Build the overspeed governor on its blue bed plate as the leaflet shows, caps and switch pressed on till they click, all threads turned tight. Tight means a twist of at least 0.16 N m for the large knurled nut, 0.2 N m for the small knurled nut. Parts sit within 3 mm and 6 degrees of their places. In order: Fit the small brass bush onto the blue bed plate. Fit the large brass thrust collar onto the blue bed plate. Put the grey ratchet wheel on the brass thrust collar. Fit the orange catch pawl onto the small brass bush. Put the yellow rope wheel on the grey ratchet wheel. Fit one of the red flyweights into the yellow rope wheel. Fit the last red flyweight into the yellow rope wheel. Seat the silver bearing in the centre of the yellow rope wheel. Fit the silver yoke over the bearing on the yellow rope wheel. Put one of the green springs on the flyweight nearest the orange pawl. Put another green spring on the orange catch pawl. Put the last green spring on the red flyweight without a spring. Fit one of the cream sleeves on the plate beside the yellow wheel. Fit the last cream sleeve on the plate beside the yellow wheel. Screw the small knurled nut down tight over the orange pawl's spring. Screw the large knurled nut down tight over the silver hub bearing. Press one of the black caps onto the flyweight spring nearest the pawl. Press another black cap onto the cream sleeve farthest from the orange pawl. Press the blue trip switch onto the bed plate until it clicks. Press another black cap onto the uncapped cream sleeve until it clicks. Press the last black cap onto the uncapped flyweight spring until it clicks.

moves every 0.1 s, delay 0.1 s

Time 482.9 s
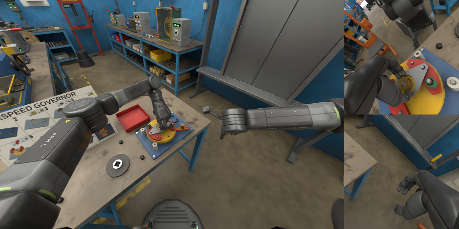C546 R562617330500600500565500576031t515524624i524570626m506570625r490540566l479539560e616542288 L483623349500600500452500588040t515481625i524425625m506426625r490460561l478461557e431567310 E500545

L498499498r500500504l501500502
L498499498r500500502
L498499498r500500502l501501502
hold
Ll500500501
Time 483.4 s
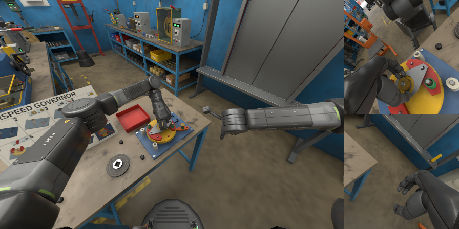C546 R562617330500600500565500576031t515524624i524570626m506570625r490540566l479539560e616542288 L483623349500600500452500588039t515480624i524426625m506426625r490460565l479461559e431567310 E500545

hold
L499497499
L499485499e499490501
L499473499
L499468499
L499473498
L499483498
